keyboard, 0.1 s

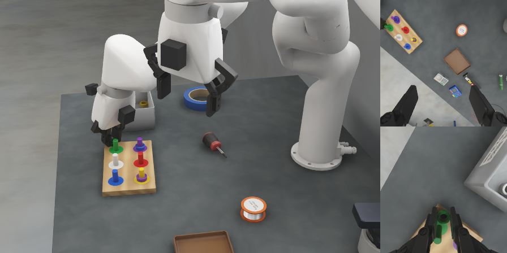R -194 667 1045, -18 97 18, 71 0 70, 24. L -1 390 726, -1 100 6, 85 4 -53, 89. Camera 711, 0 52 85, 100 -1 0

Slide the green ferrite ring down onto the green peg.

R> r3 x10
